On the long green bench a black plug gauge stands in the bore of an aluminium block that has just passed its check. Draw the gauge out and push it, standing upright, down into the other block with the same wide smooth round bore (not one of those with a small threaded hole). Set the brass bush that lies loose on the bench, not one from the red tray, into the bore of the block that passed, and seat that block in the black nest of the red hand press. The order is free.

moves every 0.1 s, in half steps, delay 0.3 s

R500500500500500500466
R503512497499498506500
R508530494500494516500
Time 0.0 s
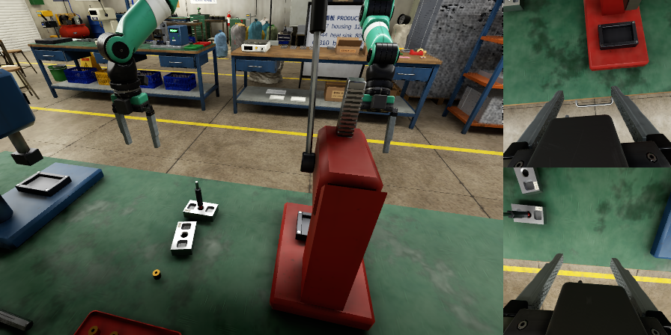C535 R422587403500600500403500522080e453483433 L581586392489588453403500522080e600508476

R514548492499490527500e562562519
R517556492495490535500e580582533
R516554495492490538500e586582546
R513544497489490540500e579568547
R512532498483490539500
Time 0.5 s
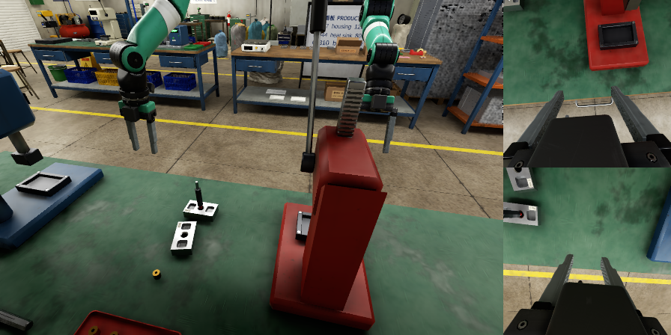C535 R423593402489599499402489518046e458487433 L581586392490588453402500522080e600508476

R510522502480490539500
R509512505476490534500
R508502507475490533500
R509492511471490531500
R510482512469490528500
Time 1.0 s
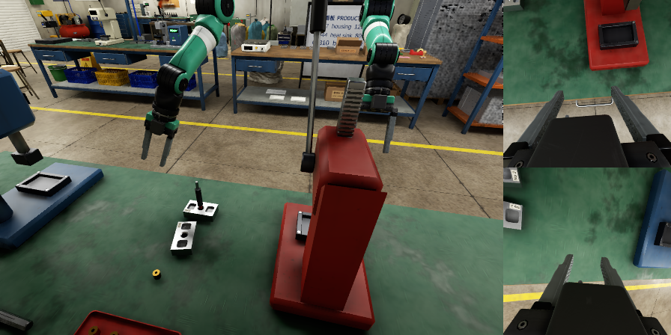C535 R426601402460591487409462514046e476503445 L581586392490588453402500522080e600508475

R513474516465490523500
R515468516462488520500
R522466518461488516500
R529462517461486509500
R531460516463488505500
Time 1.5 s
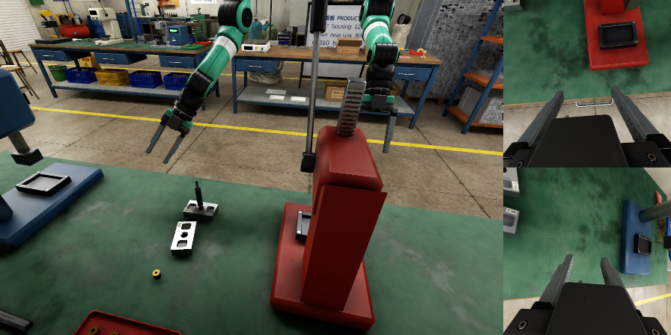C535 R428598404444574463417447519046e489510462 L581586392489588453402500522080e600508476

R533464515468488498500
R533470512472488494500
R537472511476486489500
R544470510473484483500
R553468511473482476500
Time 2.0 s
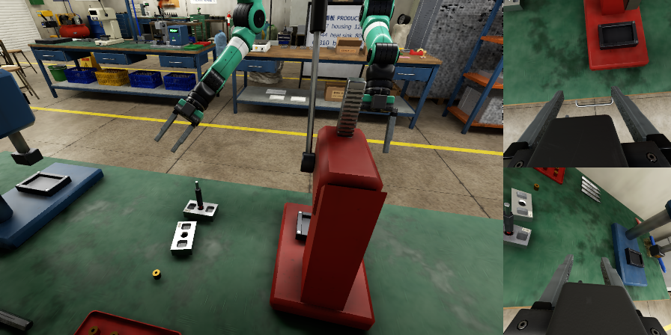C535 R435590408446557439418450526046e499512476 L581586392489588453402500522080e600508476

R557464510475480472500
R557462510481478469500
R558458512486476470500
R559454516492474471500
R560448523497472471500
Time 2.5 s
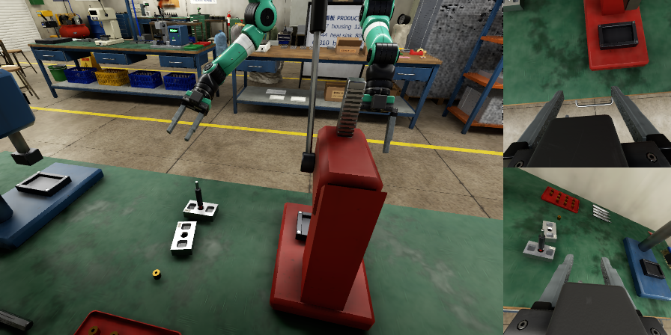C535 R446583411464551422408469523046e508511479 L581586392489588453402500522080e600508476

R562442529506470475500
R564436538514468479500
R566430544520468484500
R569424547526468487500
R566424547525472493500
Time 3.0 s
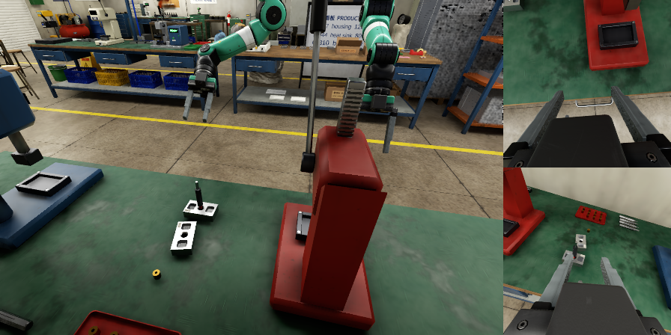C535 R460571416492554416400491503046e516509477 L581586392489588453402500522080e600508476

R557430542524476498500
R541448529517482502500
R521472514508488501500
hold
R502498499
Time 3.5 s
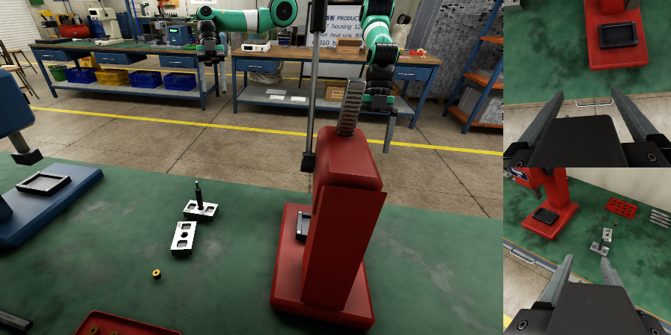C535 R474555427513569429402500482046e525507475 L581586392489588453402500522080e600508476

hold
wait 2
B500499501
B500495508
B501487520
B502478534
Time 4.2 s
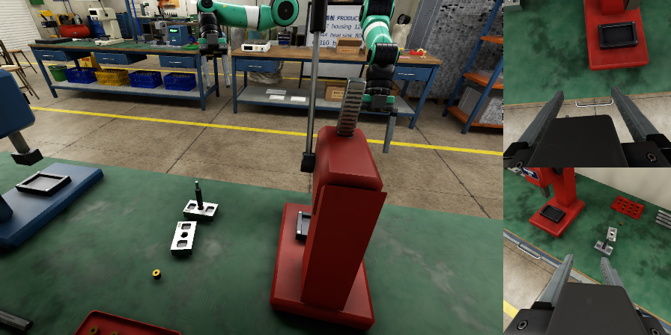C535 R476553428515571431402500478046e526506476 L581586392489588453403500522080e600508476

B503469547
B504463558
B505457567
B505453573
B506451577
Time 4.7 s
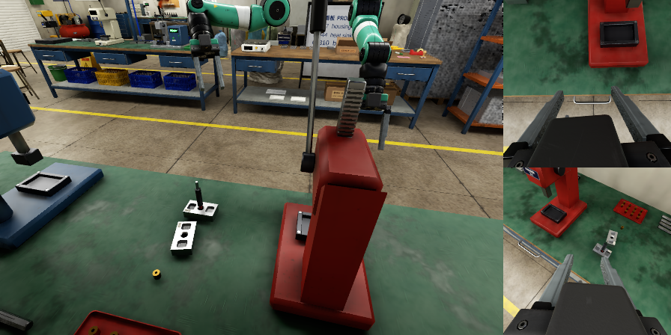C535 R471553423521571433405500470046e516506475 L579586397494588453401500513080e590508481

B506451578
B506452576
B505455571
B505459563
B504465554
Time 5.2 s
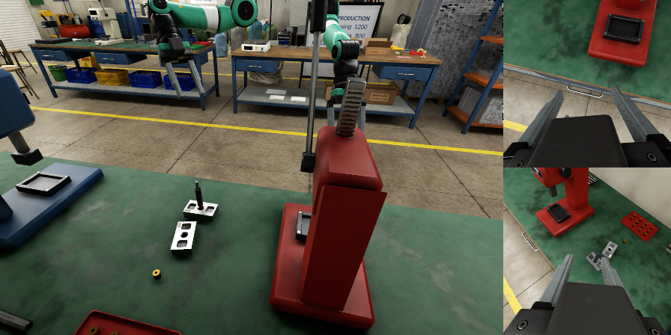C535 R460553405538571441416500446046e490506468 L570586409506588453401500487080e559508494

B503472543
B502481531
B501490516
hold
hold
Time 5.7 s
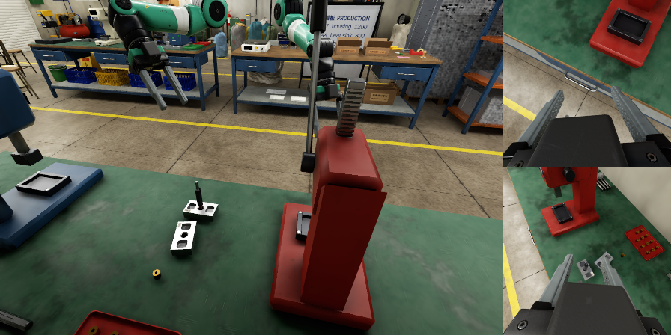C535 R454553389550571451430500429046e469506456 L561586417517588455406500465080e532508497

hold
hold
hold
R500502500 L500502500
R500510500e500510500 L500510500e500510500
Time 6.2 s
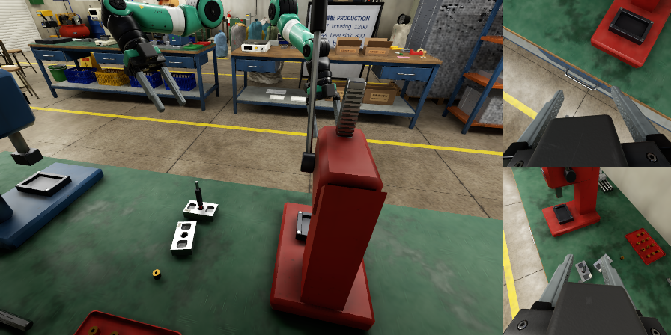C535 R454553387552571452432500427046e467506455 L560586418518588456407500463080e528508497

R500522500e500522500 L500522500e500522500
R500534500e500538500 L500536500e500536500
R500546500e500544500 L500546500e500544500
R500556500e500548500 L500556500e500550497
R500560500e500550500 L500560500e502550496
R500554500e500550500 L500556500e502550499
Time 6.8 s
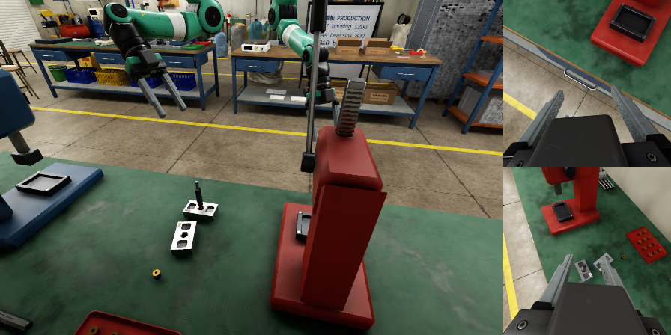C535 R454557387552571452432500427046e467510455 L560591418518588456407500463080e528511497

R500550500e500550500 L500550500e500550500
R500548500e500550500 L500548500e500550500
R500550500e500550500 L500548500e500550500
R500550500e500550500 L500550500e500550500
R500552500e500550500 L500550500e500550500
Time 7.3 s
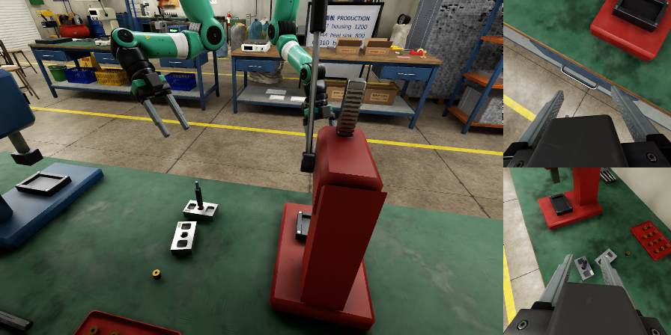C535 R454570387552571452432500427046e467521455 L560604417518588456407500463080e528523496

R500548500e500550500 L500548500e500550500
R500548500e500550500 L500548500e500550500
R500546500e500550500 L500548500e500550500
R500550500e500550500 L500552500e500550500
R500550500e500550500 L500550500e500550500
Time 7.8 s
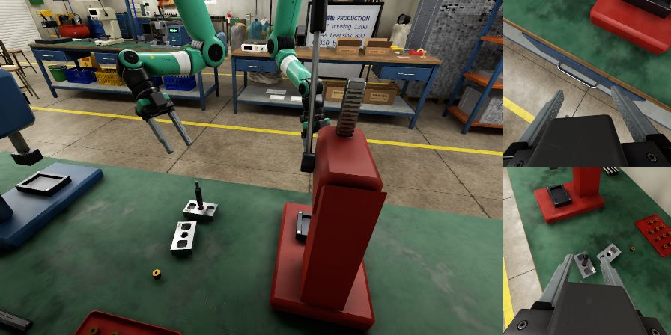C535 R454582387552571452432500427046e467532455 L560615417518588456407500463080e528534496

R500550500e500550500 L500548500e500550500
R500550500e500550500 L500548500e498550501
R500550500e500550500 L500550500e500550500
R500548500e500550500 L500548500e498550501
R500540500e500550500 L500540500e498548504
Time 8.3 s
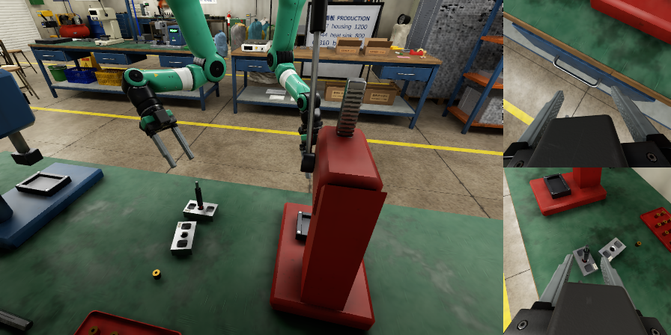C535 R454593387552571452432500427046e467544455 L560627417518588456407500463080e528546496

R500530500e500542500 L500530500e498540504
R500516500e500526500 L500518500e498524504
hold
R500502500 L500502500
hold
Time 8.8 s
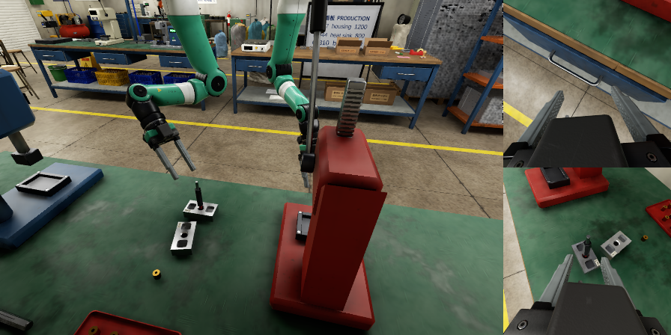C535 R454602387552571452432500427046e467555455 L560636417518588456407500463080e528557497

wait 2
R512514490500500500494
R525530480
R537544470
R541550465
R539548466
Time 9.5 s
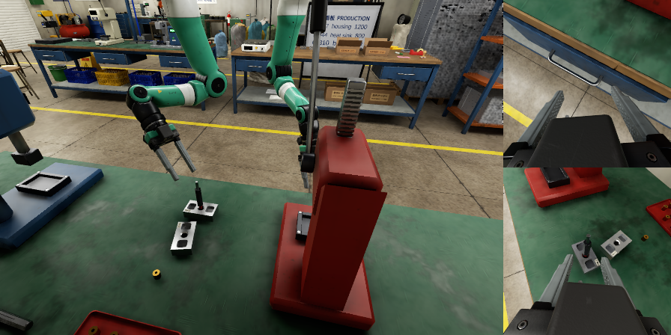C535 R454603386552571452432500427046e467556455 L560636417518588456407500463080e528558497

R535544470
R527534476
R519526482
R510514490
hold
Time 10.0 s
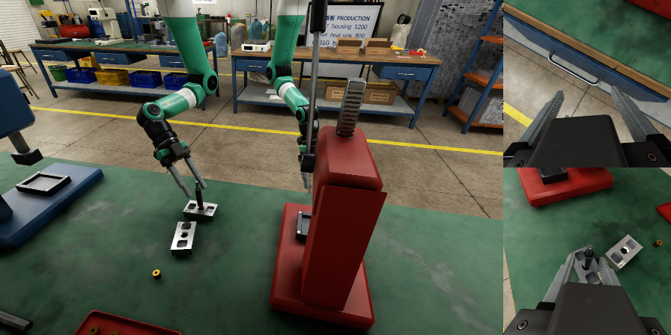C535 R463614379552571452432500426040e458557461 L560636417518588456407500463080e528558497

hold
R500500500500500500460
hold
hold
hold
hold
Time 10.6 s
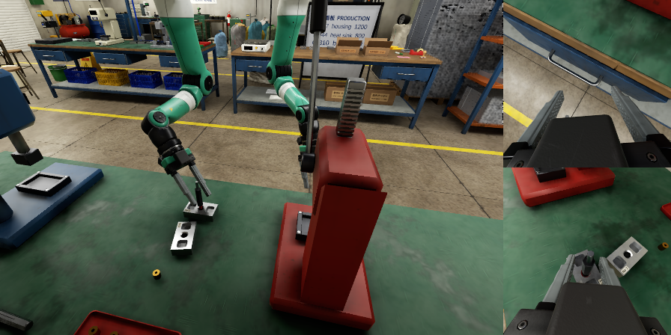C535 R465617377552571452432500427040e455558460 L560636417518588456407500463080e528558497

hold
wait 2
R500488500
R499478498
R495470484
R491470463
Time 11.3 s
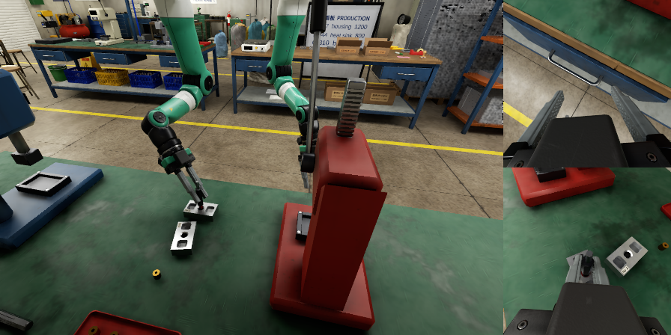C535 R465617377552571452432500427017e455558460 L560636417518588456407500463080e528558497

R483478434
R478486415
R473498403
R475506405
R481514428
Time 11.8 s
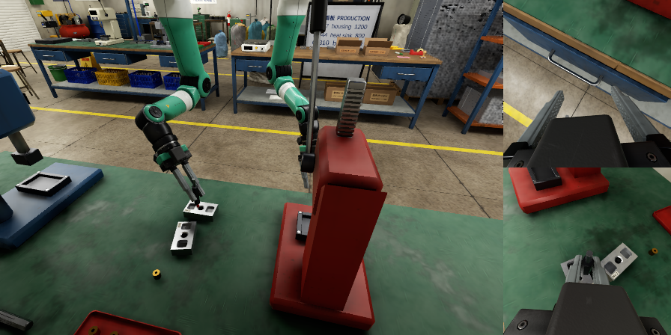C535 R464612371552571452432500427017e453559456 L560636418518588456407500463080e528558497

R488516456
R493512482
R498506494
hold
hold
